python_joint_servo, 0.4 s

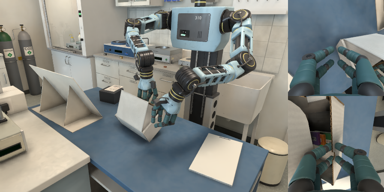R joints 84 6 -109 67 97 -72 -114, 484 1 1011, -10 1 -99, -99 11 10, 0, tips 19 -10 130, 19 4 129, -19 4 130, -19 -10 130. L joints 46 24 -39 62 65 -77 93, 598 155 1009, 13 -44 -89, -26 -88 40, 7, tips 18 11 131, 19 -12 131, -19 -12 131, -19 12 131. Torso joints 889. Base. Camera 1162 582 1407, -69 -62 -38, -67 74 1
right.servo_j([1.458, 0.106, -1.901, 1.169, 1.698, -1.254, -1.982])
right.gripper.move(0.000)
right.move_thumb(0.019, -0.010, 0.130)
right.move_index(0.019, 0.004, 0.129)
right.move_middle(-0.019, 0.004, 0.130)
right.move_ring(-0.019, -0.010, 0.130)
left.servo_j([0.805, 0.411, -0.673, 1.077, 1.126, -1.346, 1.622])
left.gripper.move(0.007)
left.move_thumb(0.018, 0.011, 0.131)
left.move_index(0.019, -0.012, 0.131)
left.move_middle(-0.019, -0.012, 0.131)
left.move_ring(-0.019, 0.012, 0.131)
torso.move(0.889)
base.move(0.000, 0.000, 0.000)

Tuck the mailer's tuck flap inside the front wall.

right.servo_j([1.485, 0.144, -1.956, 1.339, 1.577, -1.166, -1.815])
right.move_thumb(0.019, 0.003, 0.124)
right.move_index(0.019, -0.011, 0.121)
right.move_middle(-0.019, -0.015, 0.118)
right.move_ring(-0.019, 0.011, 0.119)
left.gripper.move(0.006)
